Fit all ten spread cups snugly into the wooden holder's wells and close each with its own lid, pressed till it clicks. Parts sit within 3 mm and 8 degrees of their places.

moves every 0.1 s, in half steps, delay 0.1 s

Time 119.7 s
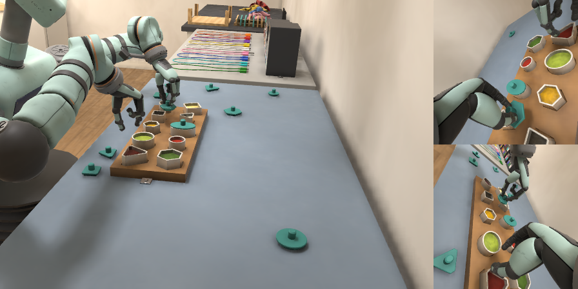C525 R452592469501600499567500575017t513519605i513560605m505537562e427570380 L469593511500600500418500557002t513471604i513448605m505463557e447566595

R464496467499464502500 L466518451
R464496467499464502500 L479514473
R466498467499462502500 L490504491
R465502469499462502500 L496498499500502500500
R465508469499464502500 L499498502
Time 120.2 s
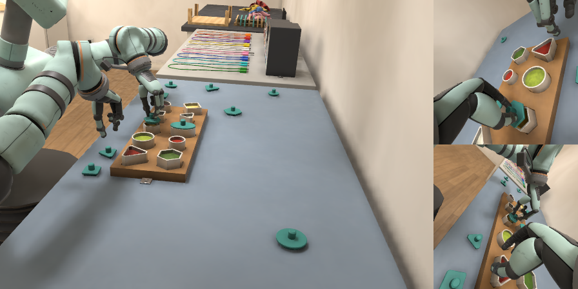C525 R444592460501600500540500592017t513519605i513560605m505537562e419574373 L463596502500600500418500557002t513471604i513448605m505463557e451565589

R468524468499464502500
R471542471500466500500
R477546479500474500500e478546490 Lt501495499m500500499
R486536490499486502500
R492520498499494502500
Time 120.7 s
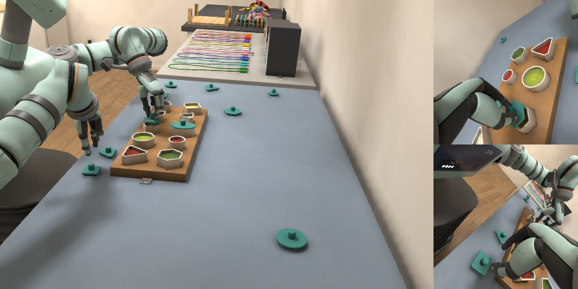C525 R436600452501600501509499600017t513519605i513560605m505537562e409583367 L463597502500600500419500558002t513471604i513448605m505463557e451566589

hold
hold
hold
R500498500
hold
L497498503
